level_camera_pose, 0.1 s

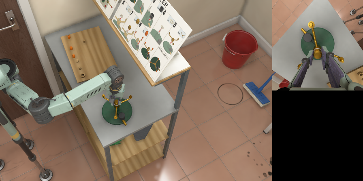R -78 1486 852, 0 100 0, -97 0 23, 24. Base. Camera 1601, 1 85 53, 100 -2 0
R480872463500600500403500523024 B500500500

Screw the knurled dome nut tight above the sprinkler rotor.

R481872463500600500403500524036
